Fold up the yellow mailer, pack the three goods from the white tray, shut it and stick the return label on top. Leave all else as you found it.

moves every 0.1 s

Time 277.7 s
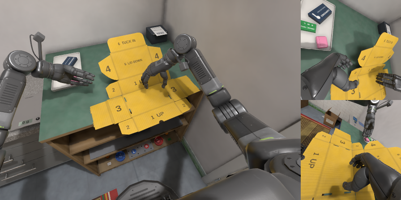C552 R510620367499600497400499492062t515508624i521585625m504586625r487586622l473588610e572603315 L439606365591542499527438426052t515487624i521419625m504420625r488419622l472417609e398593269 E481549

R509509506504480500500 L508508489505508524500
R505517503502488499500 L509513492504508524500
R501522500 L510517494504507524500
R499522499 L510520495505507524500
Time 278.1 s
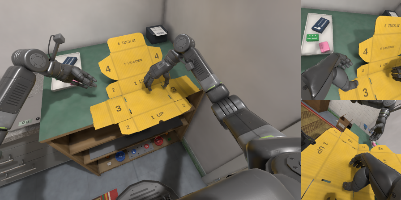C552 R512626370500600500404500473062t515508624i521585625m504586625r487586622l473588610e571602316 L442612362571570493537455419052t515487624i521419625m504420625r488419622l472417609e397591269 E481549

R499519498 L511523495505508524500
R499514498 L511524496504508524500
R500513498 L511523497504507522500
L507516498503504514500
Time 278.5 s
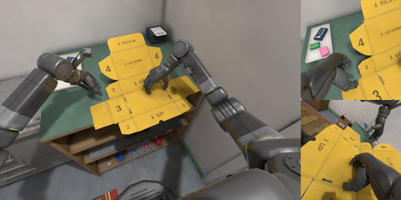C552 R512631371499600501404499473062t515508624i521585625m504585625r487586622l473588610e570603316 L445622361543590492541473413052t515487624i521419625m504420625r488419622l472417609e400591272 E481549

L502508499501502506500
L499501500
Rm500501500
Rm500502501
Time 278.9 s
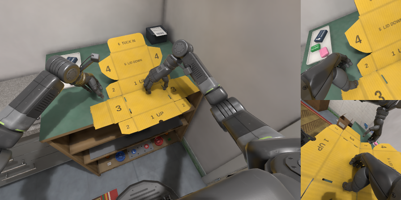C552 R512631371499600500404499473062t516508624i521585625m504585625r487586622l473588610e570603316 L446624361538592492540476412052t515487624i521419625m504420625r488419622l472417609e400591273 E481549

R501513498i499502500
L501501499
L504505495500498500500
Rt499501500 L509509492500496500500
Rm500502501 L512509493500496500500
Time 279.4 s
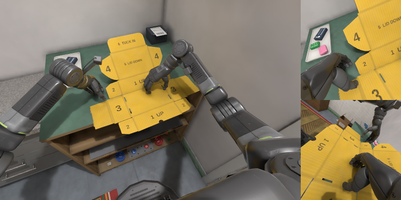C552 R512631371499600501404499472062t516508624i521585625m504585625r487586622l473588610e570603316 L448627359538592494543476413052t515487624i521419625m504420625r488419622l472417609e401593272 E481549

Rt498501501 L514506497500497500500e509501507
L515503502
Rm500503502 L515500503502500499500
L514493493509500497500
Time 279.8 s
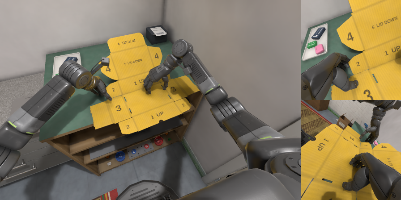C552 R512630371500600501404500473062t516508625i521585625m504585625r487586622l473588610e570603316 L454628360538592495545477414052t515487624i521419625m504420625r488419622l472417609e403593274 E481549

L513487480517499495500
Ri499501501 L513485476518500494500
Rt497501500 L516487481514502495500i500502500
R501514498t498500500m499503501 L519489488510503497500
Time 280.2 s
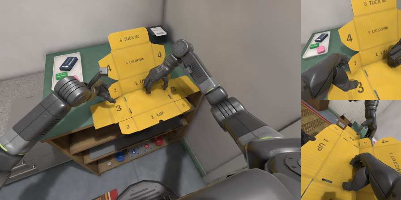C552 R512630371499600501404499473062t516508625i520586626m504584626r487586622l473588610e570603316 L461622353545588516543494410053t515487624i520419625m504420625r488419622l472417609e398600264 E481549

Rt499506500i501497500m499500500 L521490493507504498500i501502500
Rt500513499i501493499m500497499 L522492499505504498500
Rt500519498i500489499m500496499 L522494506503503497500
Rt500518498i500490499 L522497510500502497500
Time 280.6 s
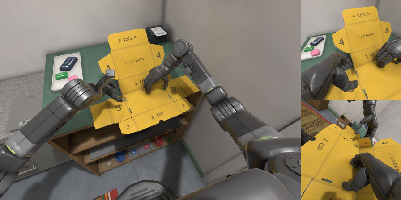C552 R512631371500600501404500473059t516510624i521586625m504582625r487586622l473588610e570603317 L470619353549585519539499408052t515487624i521420625m504420625r488419622l472417609e401602265 E481549

Rt500514499i500491500m500499500 L522500512499501497500e520498519
Rt500508499i500494500m500502500 L519504513498500497500i501501501e519497518
Rt499506500i500492500m500498500r500492500l499496500 L515507515
Rt499504500i500493500r500490500l500490500 L511509515499500498500
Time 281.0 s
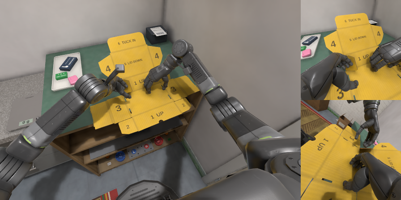C552 R512631371499600501404500473057t516511624i521586625m504581625r487582622l473585610e570603316 L477620359551584517539495408052t515487624i522421626m504420625r488419622l472417609e408601271 E481549

Rt499503500i500494500r500491500 L508510513
Rt499502500 L505508510
Ri500495501m500500501 L503506507
Rt499502501i500496501 L501504504i499499499
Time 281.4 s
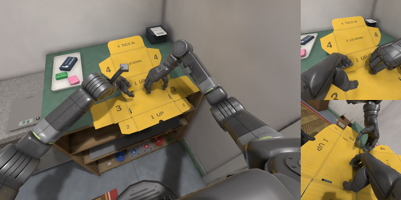C552 R511631371499600500404500473057t516510624i521585625m504579625r487576622l473578610e570603316 L480623363552584517538495408051t515487624i522421626m504420625r488419622l472417609e412602273 E481549

Rt499501501 L500501501
Rt499500500i501500500m500506500r500510500l500510500 L497496494
Rt499499500 L493491487i500499500
Rl500507499 L486489480501500501500
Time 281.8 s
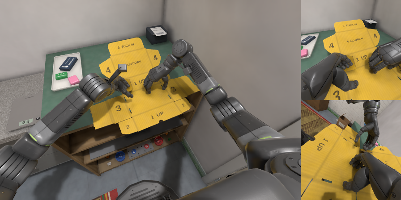C552 R511631371499600501404499473058t516510624i521585625m504583625r487584622l473587610e570603316 L478621360552584517539495408052t515487624i521420625m504420625r488419622l472417609e410602272 E481549

L481489477502500503500
L477493478502500504500
L477498481502500503500
L485501488
